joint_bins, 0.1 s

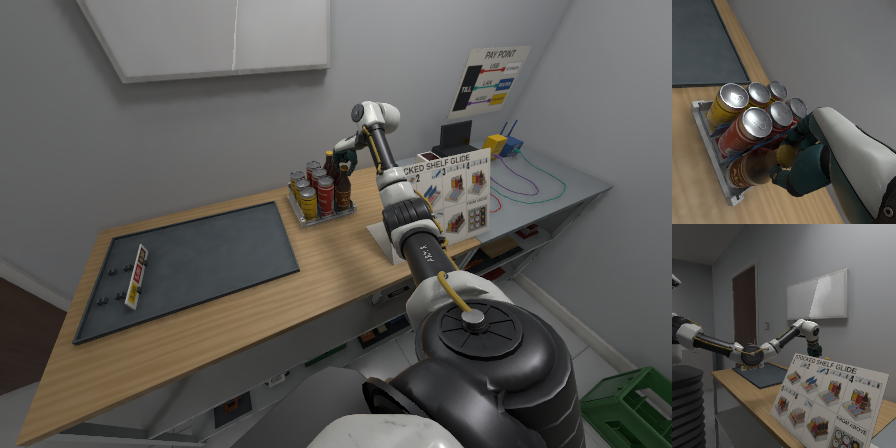R joints 55 42 64 50 -89 -34, 576 -530 186, 4 -2 -100, 94 34 3, 13, tips 15 28 124, 15 65 125, 7 45 63, -10 43 56, -22 42 51. Torso joints 357. Base. Head -40 43. Camera 70 -60 602, 54 -47 -70, -64 -77 2

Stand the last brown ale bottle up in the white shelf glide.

129 127 126 127 129 127 0 128 128 128 128 128 128 128 128 128 128 128 128 128 128 128 128 128 128 128 128 128
